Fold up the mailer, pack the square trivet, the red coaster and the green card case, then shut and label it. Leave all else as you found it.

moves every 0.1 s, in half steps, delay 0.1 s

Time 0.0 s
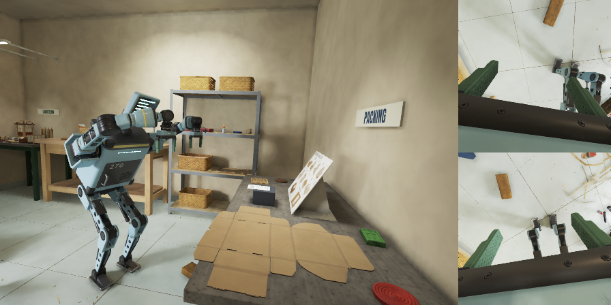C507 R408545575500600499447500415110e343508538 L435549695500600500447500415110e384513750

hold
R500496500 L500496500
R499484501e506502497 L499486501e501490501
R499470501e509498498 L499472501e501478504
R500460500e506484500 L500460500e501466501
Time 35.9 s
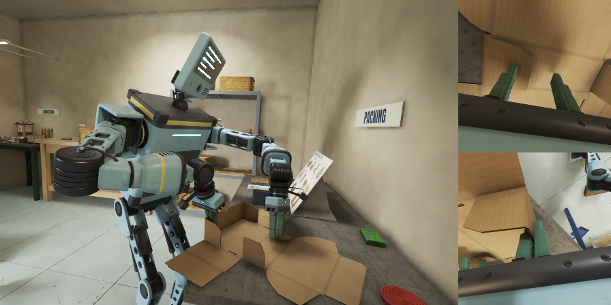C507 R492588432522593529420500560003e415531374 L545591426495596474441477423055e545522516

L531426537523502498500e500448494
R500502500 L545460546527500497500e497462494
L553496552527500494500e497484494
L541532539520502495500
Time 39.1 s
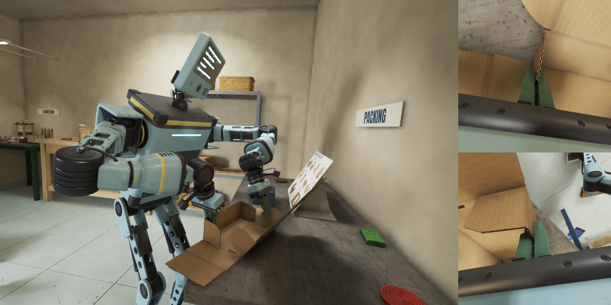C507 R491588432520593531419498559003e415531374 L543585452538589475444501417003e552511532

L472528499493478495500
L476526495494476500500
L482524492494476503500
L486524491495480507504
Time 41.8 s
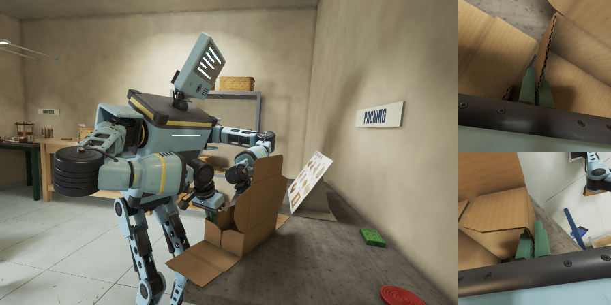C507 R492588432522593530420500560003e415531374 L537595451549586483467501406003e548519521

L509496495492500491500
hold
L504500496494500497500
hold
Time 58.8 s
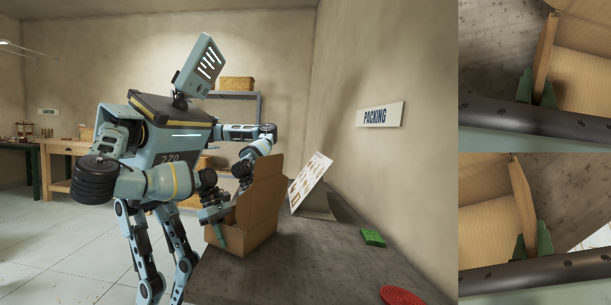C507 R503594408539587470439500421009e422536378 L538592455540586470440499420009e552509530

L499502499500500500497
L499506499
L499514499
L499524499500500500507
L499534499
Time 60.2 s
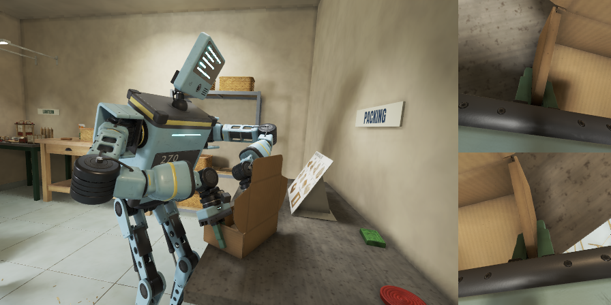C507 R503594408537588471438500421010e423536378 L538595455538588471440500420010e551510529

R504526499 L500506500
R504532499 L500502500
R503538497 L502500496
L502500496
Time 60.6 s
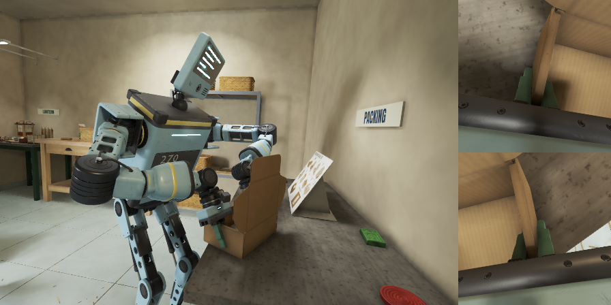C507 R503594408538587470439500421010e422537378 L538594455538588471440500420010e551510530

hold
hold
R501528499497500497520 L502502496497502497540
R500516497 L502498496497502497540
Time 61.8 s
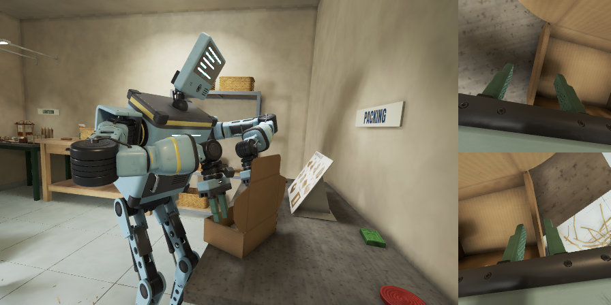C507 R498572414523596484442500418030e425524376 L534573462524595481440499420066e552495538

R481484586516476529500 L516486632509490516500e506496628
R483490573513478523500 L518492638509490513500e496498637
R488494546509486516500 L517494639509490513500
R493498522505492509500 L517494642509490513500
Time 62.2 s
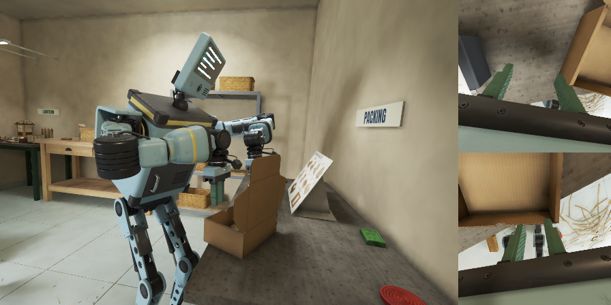C507 R494567430504600497457499410030e436522380 L537567489513599490446498416066e553493565

L521494641508490512500
L525498640508490512500e442542643
L538504636507492507500e428548631
L551510630504496504500
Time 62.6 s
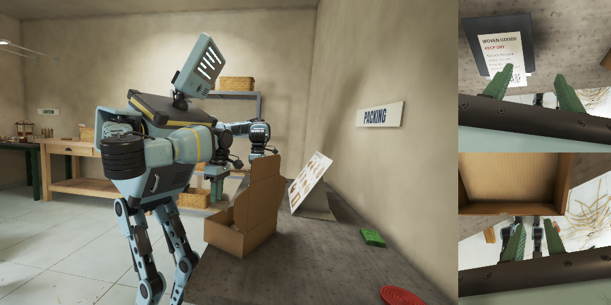C507 R493567433500600500460500408030e438522381 L541566519505600495452498412066e544501598

L560514627504496504500
L565512627504496502500
L568516627504496502500
L568516627e430546548
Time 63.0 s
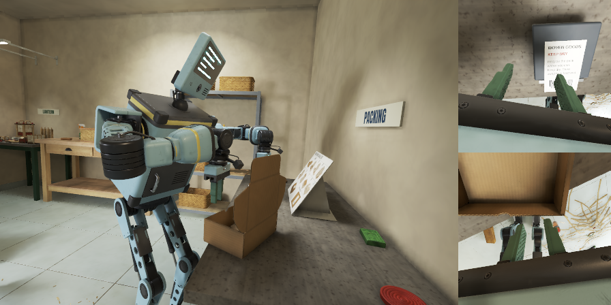C507 R493567433500600500460500408030e438522381 L553568546502600497455498411066e526513620

L567516626503496500500e442542534
L567514626503496500500
L567514626504496502500
L566514624504496502500e481508509
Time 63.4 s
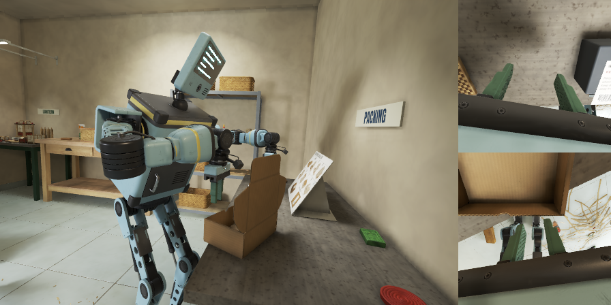C507 R493567433500600500460500408030e438522381 L567570572501600498457498410066e513521628

L554512603e488508505
L539510572503498500500e500502500
L522506542
hold
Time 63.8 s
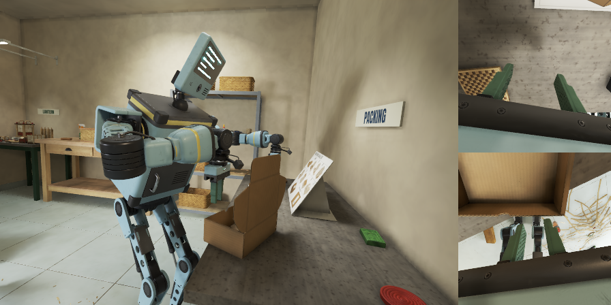C507 R493567433500600500460500408030e438522381 L579573594499600499459499409066e510522630

hold
hold
B499500505
B498501519
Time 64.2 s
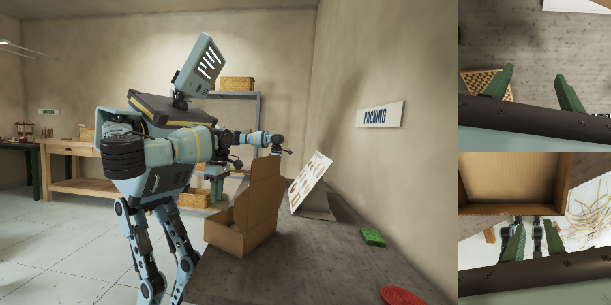C507 R493567433500600500460500408030e438522381 L579573595499600500459499409066e511522630

B495501537
L500500503 B493501551
B493501556
B493501554
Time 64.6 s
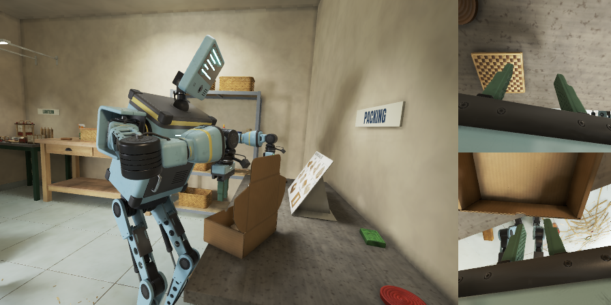C507 R500567442500600500469500405030e449522384 L570573612499600500468500405066e497522639

B495501544
B497501525
hold
hold
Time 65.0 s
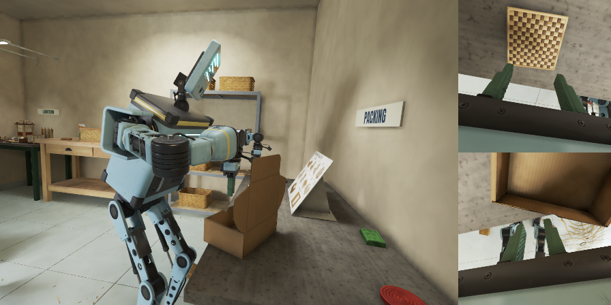C507 R506567454500600500482500402030e465522391 L554573632500600500481499402066e479522649

hold
hold
hold
L506520500
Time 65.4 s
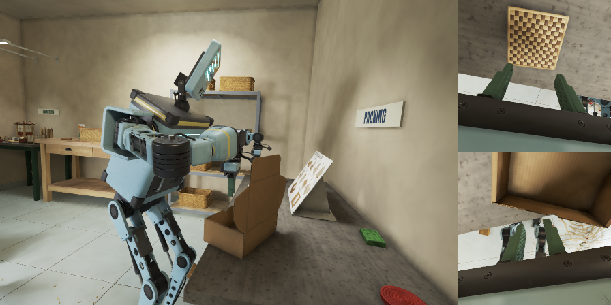C507 R506567454500600500481500402030e464522391 L554573632500600500480500402066e479522649

L516544499
L524568500
L528580501501498499500
L523576501
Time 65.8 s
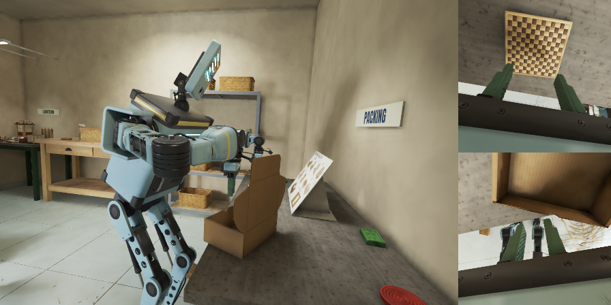C507 R506567454500600500481500402030e464522391 L557582632499600500480500402066e482521649

L513560499
L504542499
L500528497
L494516484
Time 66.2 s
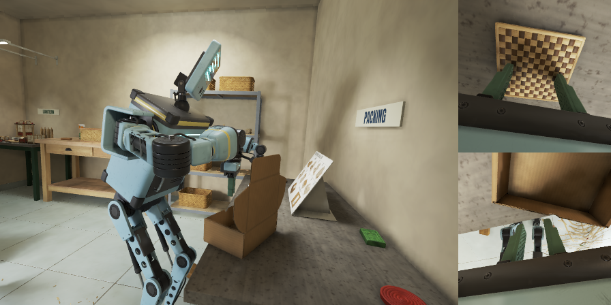C507 R506567454500600500481500402030e464522391 L560595632500600500481500402066e488518647

L484516468500502500500
L472516452500504500500
L460516439
L452516427500504503500
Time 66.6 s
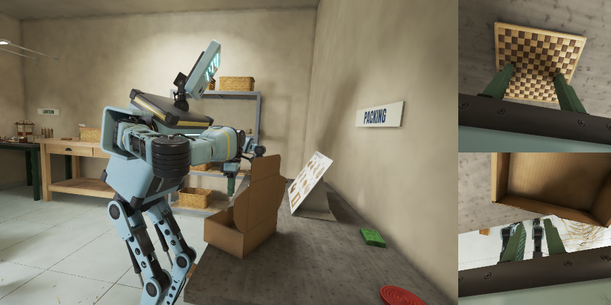C507 R506567454500600500481500402030e464522391 L558595625501600500480500402066e487518647

L448516420500504503500
L448516417500504500500
L450516416500504500500
L450516416500504503500
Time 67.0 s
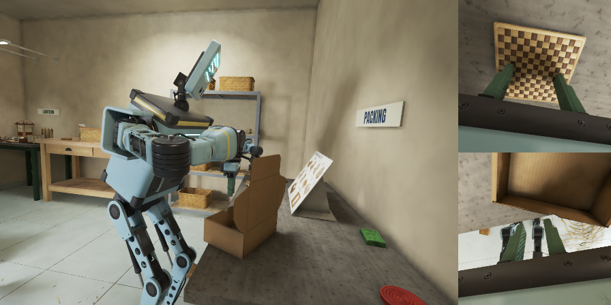C507 R506567454500600500481500402030e464522391 L548595609501600500477500403065e485518648

L451516417500504503500
L448516417501504501500
L448516417500504500500
L448516417
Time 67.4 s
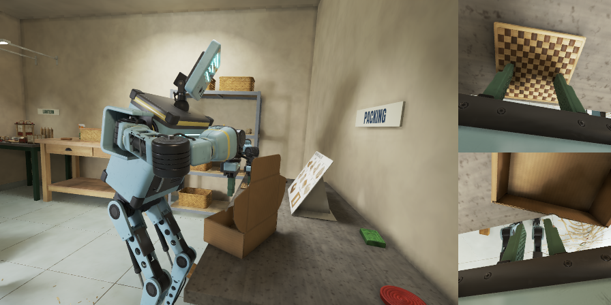C507 R506567454500600500481500402030e464522391 L539595591501600500475500403065e490517646

L451518420500502503500
L459518435
L469518452
L480516472
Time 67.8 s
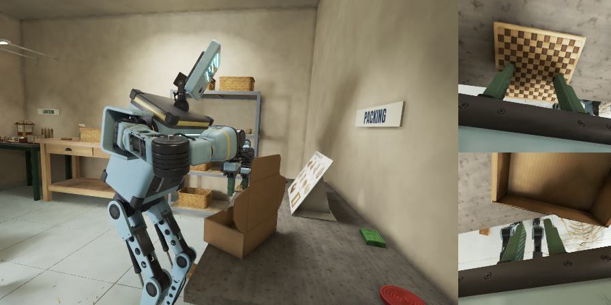C507 R506567454500600500481500402030e464522391 L530595575500600500473500404065e500515641

hold
hold
hold
L492516491
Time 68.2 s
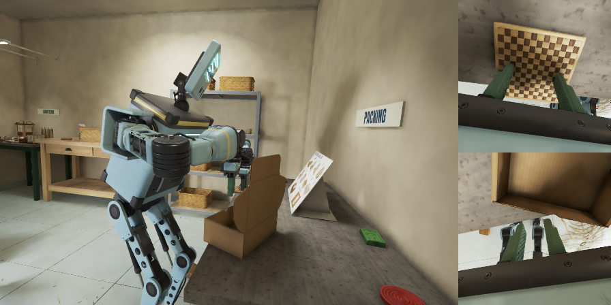C507 R506567454500600500481500402030e464522391 L528595571500600500473500404065e503515640

L488514481
L484512465500500500500
L481510452
L480510437
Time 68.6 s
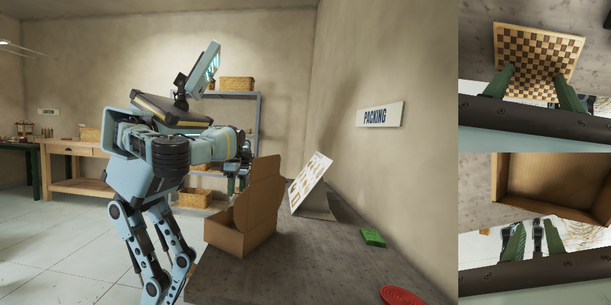C507 R506567454500600500481500402030e464522391 L525595566500600500473500404066e506514637

L480510426
L481510420e575496425
L484510420e571496418
L485510422e565502414
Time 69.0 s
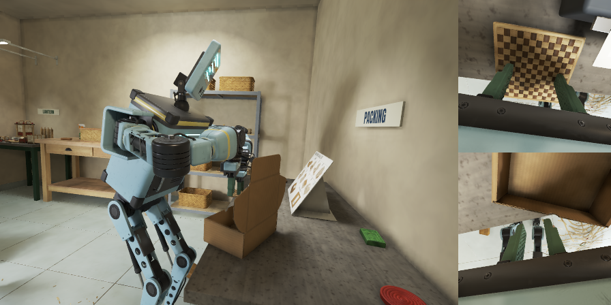C507 R506567454500600500481500402030e464522391 L521595550500600500473500404066e521513625

L485510422e557506412
L485510419
L485510419
L484510420
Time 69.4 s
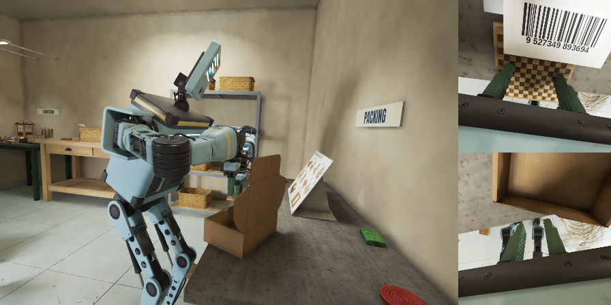C507 R506567454500600500481500402030e464522391 L518595533500600500473500404066e533513607

L485510419
L485510419e525508406
L486510420e519506409
L491510419
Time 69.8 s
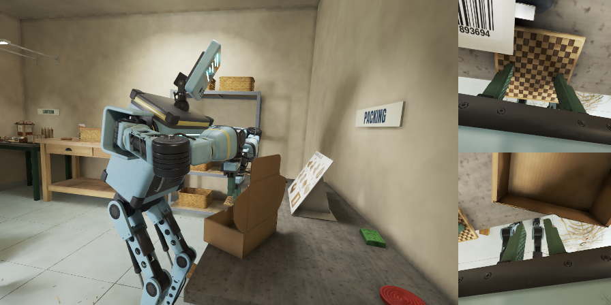C507 R506567454500600500481500402030e464522391 L515595517500600500473500404066e540515587

L492510420
L495510426
L496506436
L497496459
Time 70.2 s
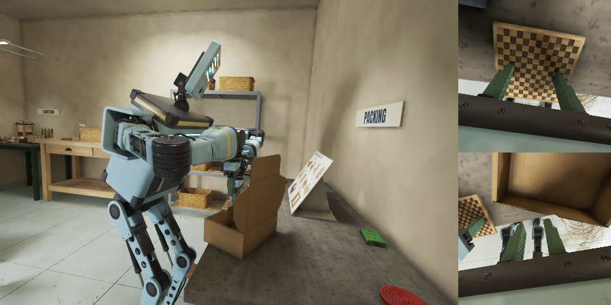C507 R506567454500600500481500402030e464522391 L513595501500600500473500404066e542517570

L501482480
L502466493e501472499
L501464499
L500478500
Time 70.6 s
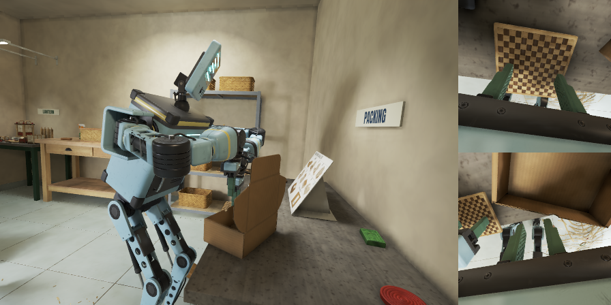C507 R507567454500600500481500402030e464522391 L513590497500600500473500404066e542515565

hold
L500498500
hold
R501500504500500500470 L500500503500500500460
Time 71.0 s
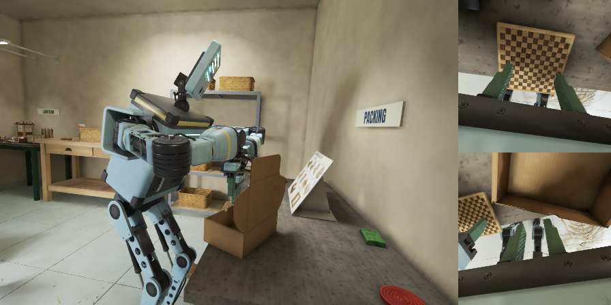C507 R506567454500600500481500402030e464522391 L513589497500600500473500404066e542513565

R504506528 L502500514500498500460
R509512557 L506500527500496500460
R515522587 L509498546500496500460
R517534601 L510496558500494500472
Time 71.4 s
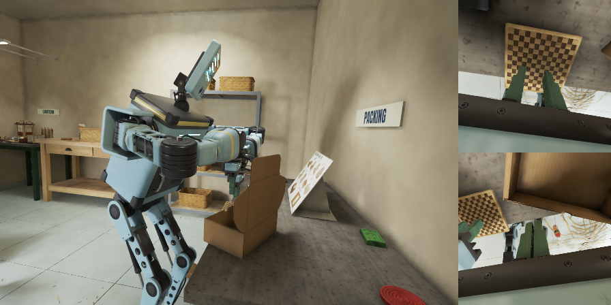C507 R508568462500600500481500402000e468523395 L514588501500600500475500403021e542513568

R511558577 L511494566500492500500
R505574538 L512496563500492500500
R501570513 L509496549
R500554503 L507498534500496500500e491490535
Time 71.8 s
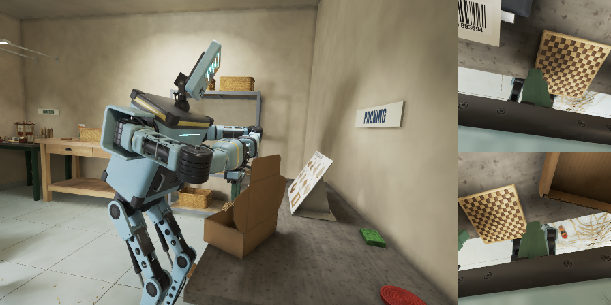C507 R510582476500600499481499402000e477530407 L516587514500600500480500402000e541512583

R500530500 L503498519e495490515
Le498498504
R500502500
hold
R500502500 L500504500
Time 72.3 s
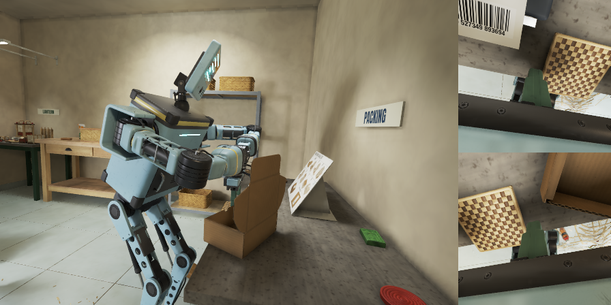C507 R510587476500600500481500402000e476534408 L517587518500600499481499402000e540511588

R501512501 L500514500
R501524501 L499526501
R501538504 L497538500
R503546506 L499546499
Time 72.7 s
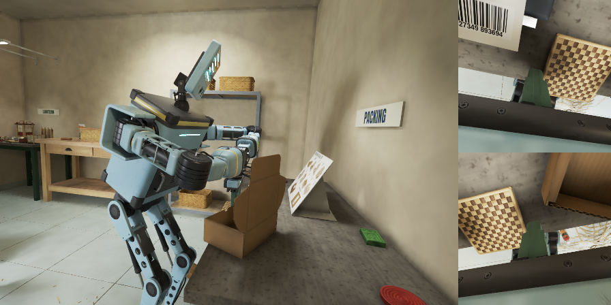C507 R510590477500600500481500402000e476535408 L517590518500600500481500402000e540513588

R502538509500498500500 L497540494500498500500
R504524513 L498526489
R503512519 L495512483
R503502519 L495502483
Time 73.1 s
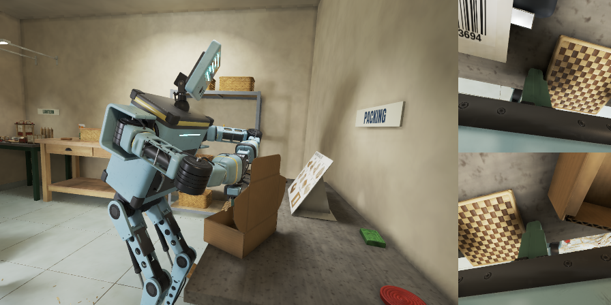C507 R511597479500600500482500402000e476539410 L516598516500600500482500402000e540518585

R502492511 L499496487
R501480510 L499484487
R501452510 L499454490e501470499
R500426511 L498428491e500452503
